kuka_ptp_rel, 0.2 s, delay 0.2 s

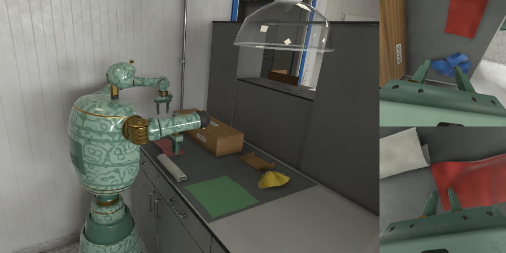R joints 105 22 -110 107 -112 84 -108, 427 -64 923, -1 1 -100, 23 97 1, 27. L joints 119 37 -105 82 -109 109 -95, 553 236 1082, 1 0 -100, -98 22 -1, 60. Torso joints 317. Base. Camera -532 -1219 1644, 64 69 -34, 74 -67 5

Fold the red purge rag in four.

R: PTP_REL {A1 0.01, A2 -0.06, A3 0.03, A4 0.01, A5 0.01, A6 0.02, A7 0.06}
